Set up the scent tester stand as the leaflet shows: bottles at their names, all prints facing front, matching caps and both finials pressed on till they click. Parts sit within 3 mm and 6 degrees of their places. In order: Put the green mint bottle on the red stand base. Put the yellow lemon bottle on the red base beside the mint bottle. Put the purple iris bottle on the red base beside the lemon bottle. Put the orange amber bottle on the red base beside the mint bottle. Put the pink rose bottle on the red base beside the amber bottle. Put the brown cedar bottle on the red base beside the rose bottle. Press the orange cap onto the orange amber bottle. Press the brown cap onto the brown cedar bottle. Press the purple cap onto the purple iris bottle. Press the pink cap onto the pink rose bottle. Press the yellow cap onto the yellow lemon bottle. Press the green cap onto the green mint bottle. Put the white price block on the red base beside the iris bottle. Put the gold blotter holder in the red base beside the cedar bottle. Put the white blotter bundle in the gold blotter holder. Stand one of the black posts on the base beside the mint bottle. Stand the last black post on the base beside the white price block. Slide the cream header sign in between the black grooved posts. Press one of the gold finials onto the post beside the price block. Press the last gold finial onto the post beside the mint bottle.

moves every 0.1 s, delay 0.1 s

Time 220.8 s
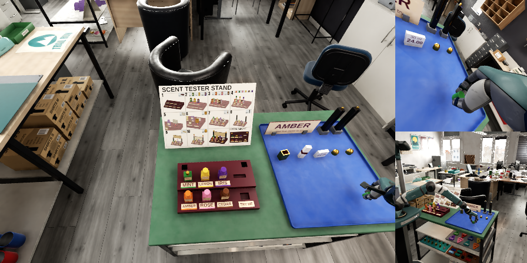C553 R662679309501600500574499567011t514533624i519559625m504560625e590577239 E587553

R444490507499493501500
R444490507500492501500
R444490508500492500500
R444490508500492501500
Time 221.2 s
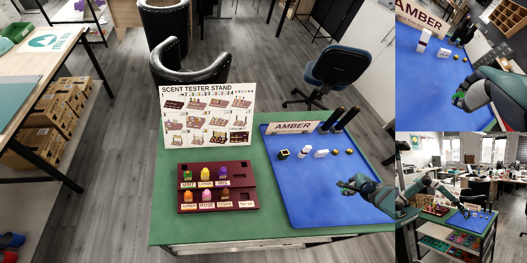C553 R639674311501600500567499575011t515533624i519559625m504560625e580565239 E587553

R443490508499491501500
R443490507499491501500
R443490507500491500500
R444490508500491501500
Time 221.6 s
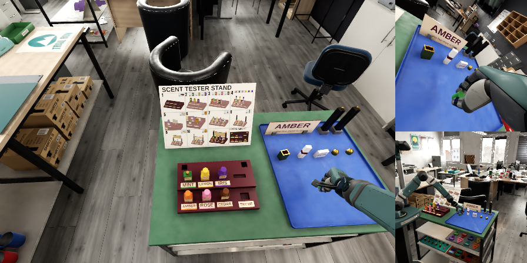C553 R614670314501600500555500583011t515533624i519559625m504560625e566554237 E587553

R443490508500490501500
R442490508499490501500
R442490507500489500500
R443490507500489500500
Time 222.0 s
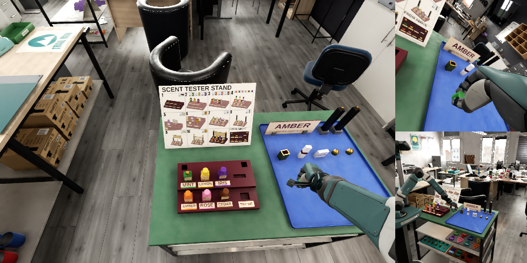C553 R594666317500600500545500590011t515533624i519559625m504560625e558550236 E587553

R443490507500489501500
R442490508499489501500
R442490508500489501500
R442490507500488500500
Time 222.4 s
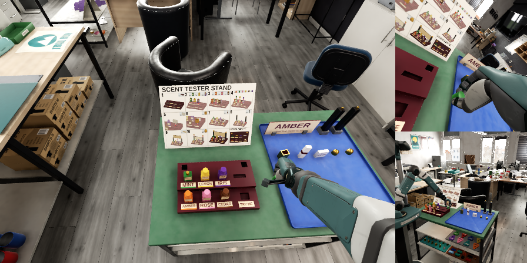C553 R571662319501600500530500596011t515533624i519559625m504560625e549545234 E587553

R442490507500488500500t502528488i501481492m501489495
R442490507500488501500
R442491507500489501500
R442492507500488501500
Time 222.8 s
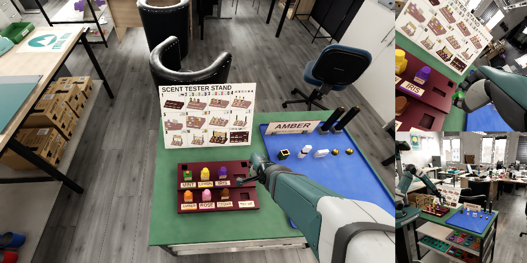C553 R545658322501600500511500599011t515533624i520559625m504560625e538542232 E587553

R441494507500488500500
R440496507500488500500
R441499506500489501500
R442500506500489501500
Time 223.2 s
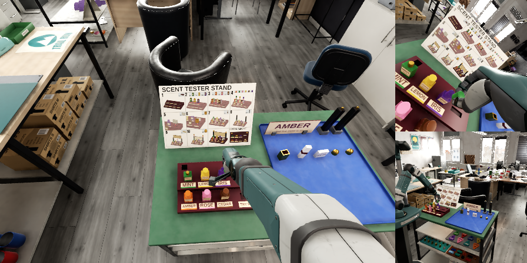C553 R525656325501600500496500600011t515533624i520559625m504560625e533542232 E587553

R447500505500490500500
R457500504500492500500
R472500503500495500500
R486500501
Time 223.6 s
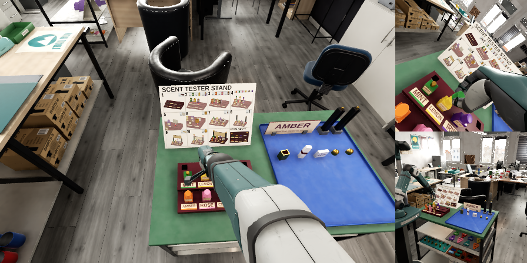C553 R506656327501600500483500598011t515533624i520559625m504560625e526544234 E587553

hold
hold
hold
hold
R500499500500500500500 B499500500
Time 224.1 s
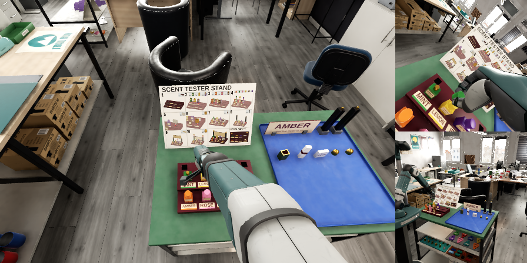C553 R504656327500600500481500598011t515533624i520559625m504560625e525545235 E587553

B491500500
B478500500
B467500500
B468500500
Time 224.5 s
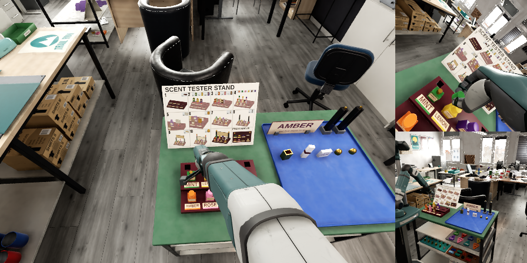C553 R503656327500600500481500598011t515533624i520559625m504560625e526545235 E587553

B481500500
hold
hold
hold
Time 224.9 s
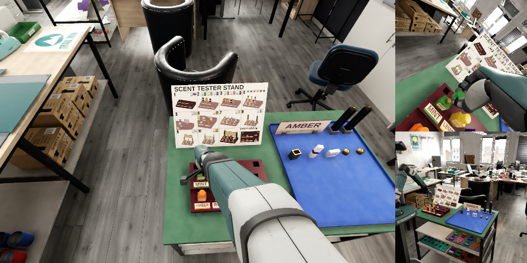C553 R504656327500600500482500598011t515533624i520559625m504560625e524545235 E587553

hold
hold
hold
R500501499502498499500
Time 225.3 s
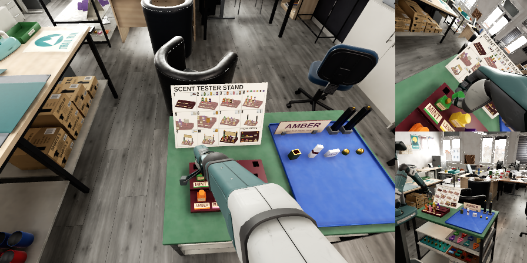C553 R504656327500600500481500598011t515533624i520559625m504560625e524545235 E587553

R498503498504495497500
R498503498506494497500
R499504498505495497500
R499507498503497498500
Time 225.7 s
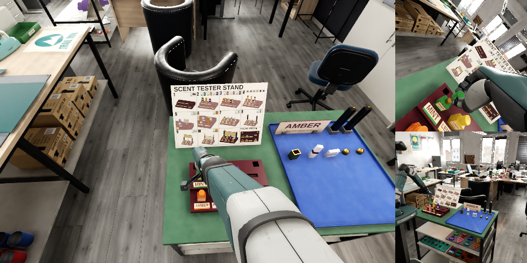C553 R504657327504600506475495597011t515533624i520559625m504560625e524544234 E587553

R499511499
R500511500t501528488i500482493
R500509500
hold
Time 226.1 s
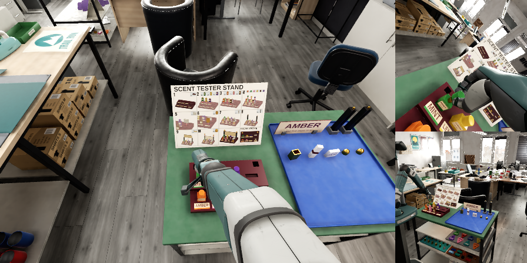C553 R503661327505600507473494596010t512534623i523558625m504560625e524546237 E587553

Rt504527488i497485493m500488494
hold
Rt507527489i497486494m500487494
hold
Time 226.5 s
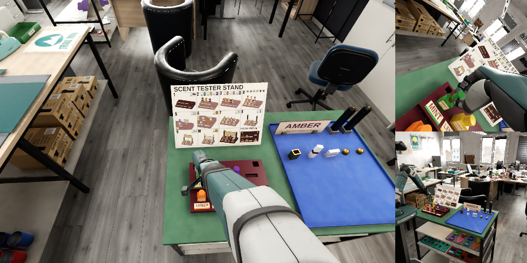C553 R503662327505600507473494596010t511534623i522558625m503560625e524546237 E587553

R500502500i498484494
R499505500
R499506500500499500500
R499506499t506527488i499482492m502489495
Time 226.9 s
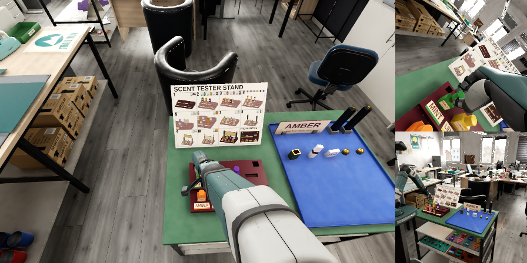C553 R503663327505600507473494596011t513534623i521559625m503560625e523547238 E587553

R500505499
R500505500
R500505500
R500505500
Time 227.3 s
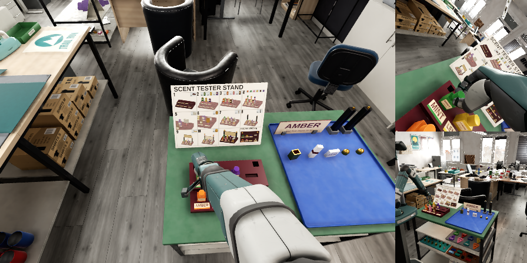C553 R503665327505600508473494596011t514534623i521559625m503560625e523548239 E587553

R500505499500500500500
R501505500
R501506500
R500508499
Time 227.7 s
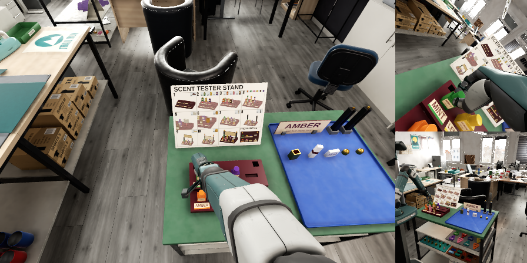C553 R503667327505600508473494596011t514533623i521558625m504560625e523549240 E587553

R500510499
R500511499
R500511499
hold
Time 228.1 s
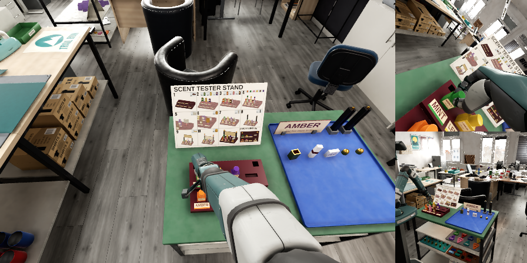C553 R503667328505600509473493596010t513533623i521558625m504560625e523549241 E587553

R500501501500500500500
R500501500499500500500
hold
hold
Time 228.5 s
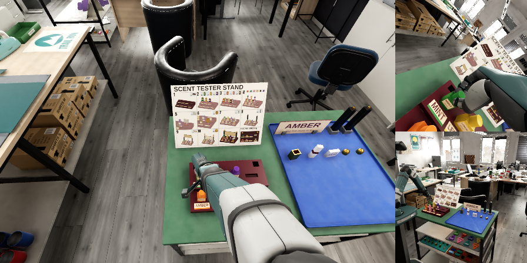C553 R503667327505600508473493596011t514533623i521558625m504560625e523549240 E587553

hold
R500502500
Rt504526490i499484493m501490496
R500502499t502512496i499493497m500496498
R500501499t500499500i500501500m500501500
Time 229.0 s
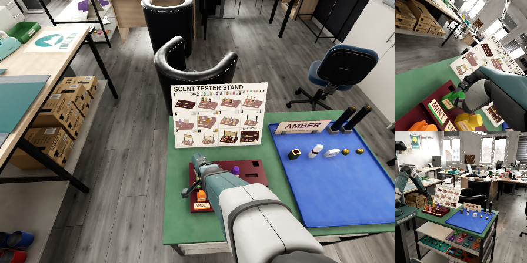C553 R503667327505600508473493596011t514533623i522558625m504560625e523549240 E587553

Rt500497500i499503500m500503500
R500500499t500496500i500504500m500504500
R500491499t501490500i500511500m500511500
R500479501i500512501m501511500
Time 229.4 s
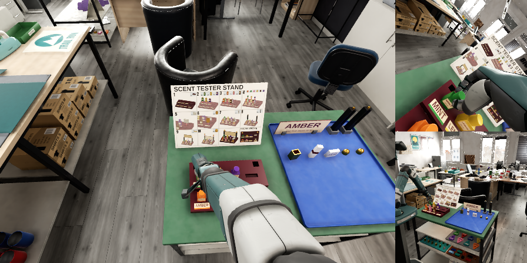C553 R503667327505600508473494596019t513529623i521562625m503564625e523549240 E587553

R502477515499502501500t501495501i500507501m501506500
R504485534497505501500t501499501
R506498547496506502500
R506508550496506502500
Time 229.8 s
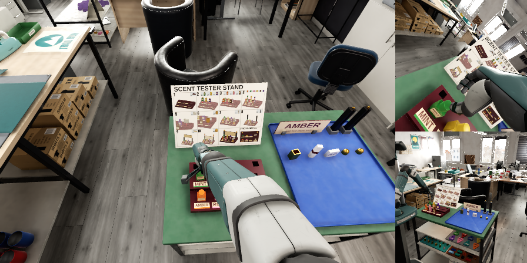C553 R504659336504600505477496597035t514522624i521571626m504572625e524548240 E587553

R506512541497505502500
R505513530498504501500
R503509517499503501500
R501504507
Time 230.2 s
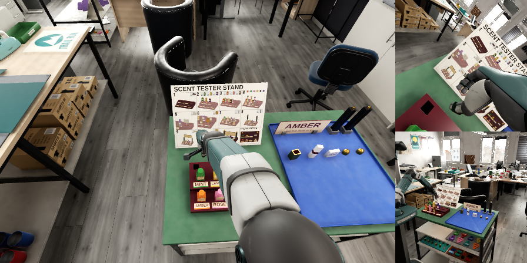C553 R506664351502600499484501599034t515522624i521571626m504572625e524559251 E587553

hold
hold
hold
B502500500
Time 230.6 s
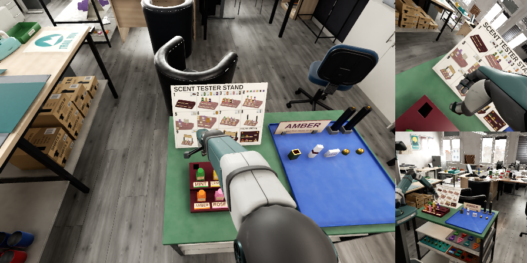C553 R506665352501600500484501599034t515522624i521571626m504572625e524560253 E587553

B508500500
B515500500
B523500500
B530500500
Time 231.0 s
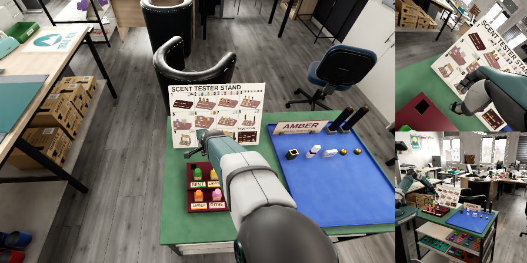C553 R506665352501600500484500599034t515522624i521571626m504572625e523560253 E587553

B538500501
B544500501
B550500501
B555500501
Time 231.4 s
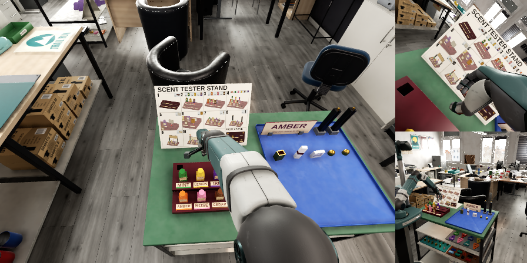C553 R506665352501600500484500599034t515522624i521571626m504572625e521560253 E587553

B560500501
B564500501
B568500501
B572500501
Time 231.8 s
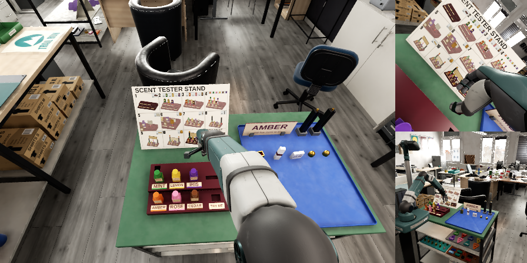C553 R506665352501600500484500599034t515522624i521571626m504572625e520560253 E587553

B574500501
B575500501
B576500501
B575500501
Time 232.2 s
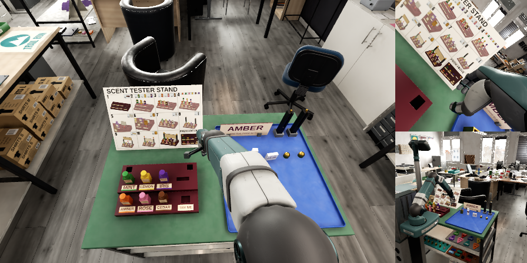C553 R506665352501600500484500599034t515522624i521571626m504572625e520560253 E587553

B574500501
B573500501
B571500501
B567500501
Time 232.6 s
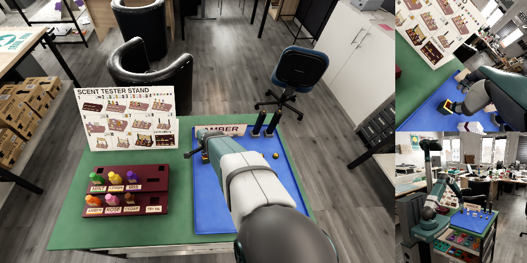C553 R506665352501600500484500599034t515522624i521571626m504572625e520560253 E587553

B563500501
B559500501
B554500501
B548500500
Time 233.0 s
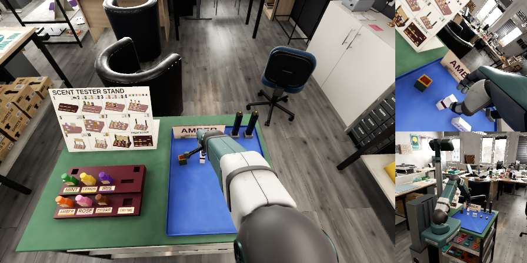C553 R506665352501600500484500599034t515522624i521571626m504572625e521560253 E587553

B542500500
B535500500
B528500501
B521500500
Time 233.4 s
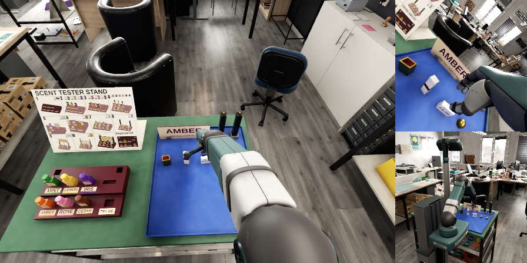C553 R506665352501600500484500599034t515522624i521571626m504572625e523560253 E587553

B514500500
hold
hold
hold
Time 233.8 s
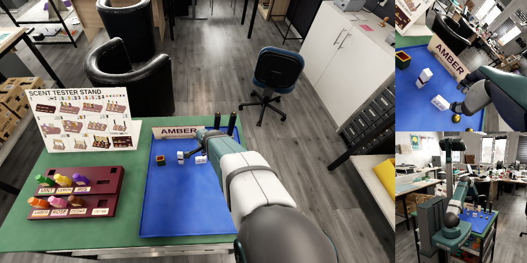C553 R506665352501600500484500599034t515522624i521571626m504572625e523560253 E587553

R498512499t500503500i500497500 B500500500
R498525499500500501500t501508499i500494499m500498500
R496533499t500504499i500497499m500499500
R495533499t501509498i499494498m500496499
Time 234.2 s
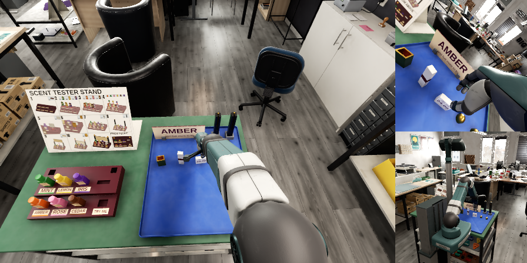C553 R505673351501600500484501599026t515528624i521567625m504571625e523565256 E587553

R497531499t500501500i500499500m500499500
R500527499t500506499i500496500m500498500
R500516500t501511497i500493498m500496499
R500505500t499495501i500503500m500498500
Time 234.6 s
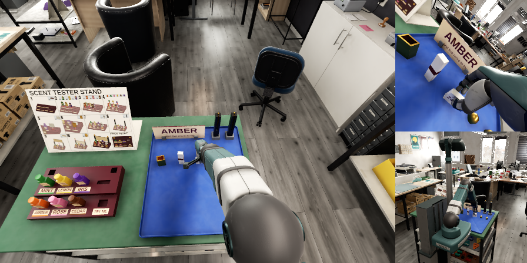C553 R504684351500600499484501599015t516534622i521562624m504568625e522570260 E587553

Ri500506501
Rt499489502i500506502m500501501
Rt500496501i500502501
hold
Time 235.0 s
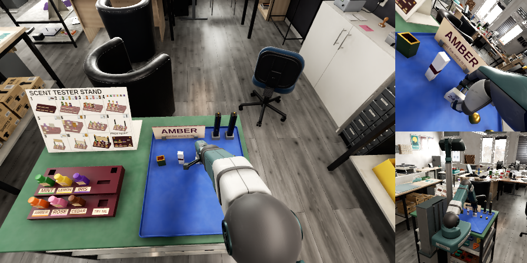C553 R504684351500600500484500599027t515525624i521568626m504567625e522571260 E587553

Ri500499500
Rt500507500i500494500m500495500
hold
Rt500506500i500494500m500495500
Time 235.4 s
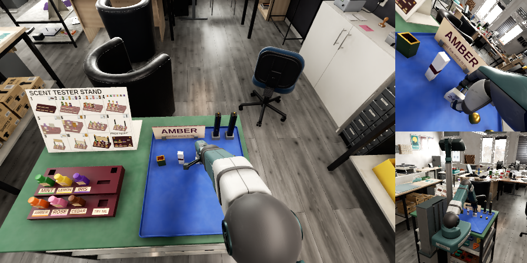C553 R504684351500600500484500599021t515529625i521565626m504565625e522570260 E587553

Rt500505500i500494500m500495500
Rt500505500i500494500m500495500
Rt500503500i500494500m500495500
Rt501505498i500496498m500499499
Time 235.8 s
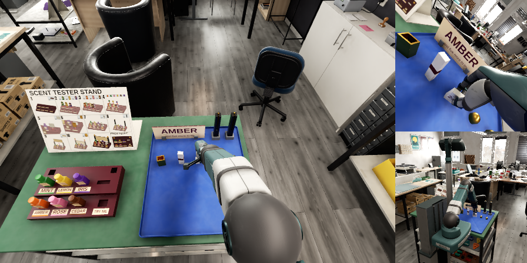C553 R504684351500600500484500599011t515533625i521559626m504560626e522570260 E587553

Rt501512496i499493497m500498498
Rt502519493i499490495m500496497
Rt502519493i499488495m500495497
R501497499m500494498
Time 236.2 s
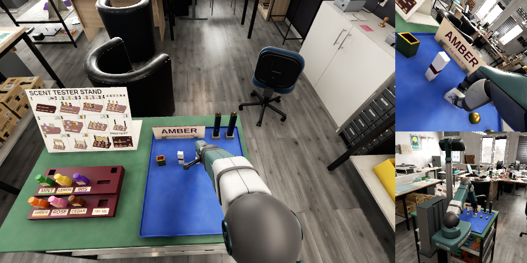C553 R504684351500600500484500599009t515535624i521558625m504560625e522571260 E587553

R505487496501501500500
R511476492501502500500
R522468483500504500500
R531465475499505500500
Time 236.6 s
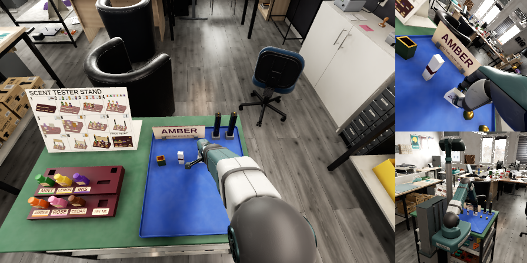C553 R507677349500600501486499599009t515535624i521558625m504559625e523566257 E587553

R536464472499506500500
R538464471499506500500
R539464471499507500500
R537465472500507500500
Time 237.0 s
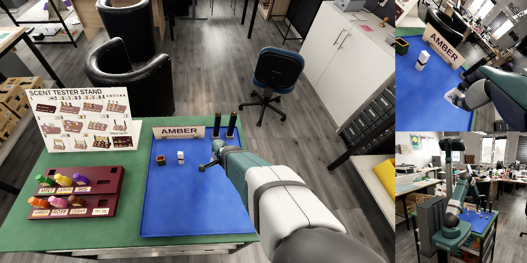C553 R524661336500600500496500600009t515535624i521558625m504559625e531549242 E587553

R531471477500506500500
R524479483499504499500
R515489491
R506496497
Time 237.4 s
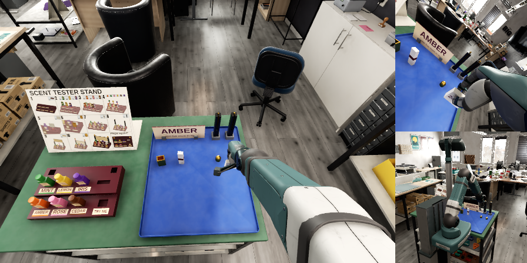C553 R533652329500600501502499600009t515535624i521558625m504559625e534543233 E587553

hold
hold
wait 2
B496500500
B489500500
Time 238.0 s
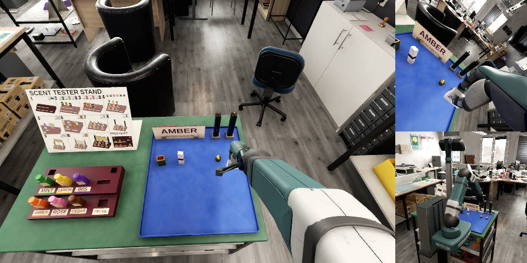C553 R534651329501600500502500600009t515535624i521558625m504559625e534542232 E587553

B480500499
B471500499
B463500498
B456500498
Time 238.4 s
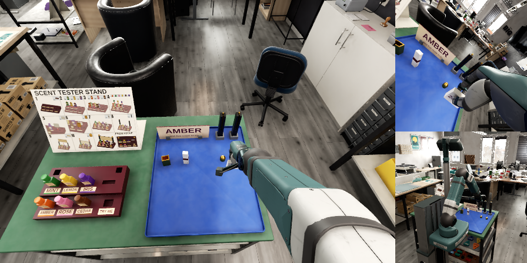C553 R533651329500600500502500600009t515535624i521558625m504559625e532542232 E587553

B449500498
B443500498
B438500497
B433500497
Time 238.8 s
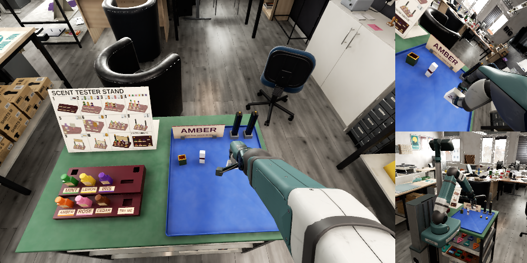C553 R534651329500600500502500600009t515535624i521558625m504559625e534542232 E587553

B429500497
B427500497
B426500497
B426500497
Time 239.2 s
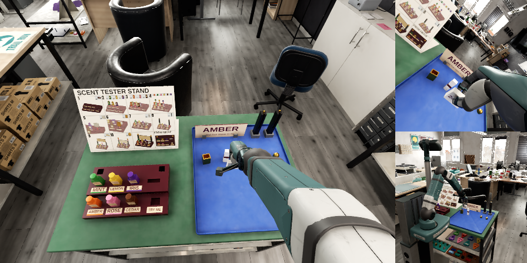C553 R534651329501600500502500600009t515535624i521558625m504559625e534542232 E587553

B427501497
B428501496
B431500498
B435500500
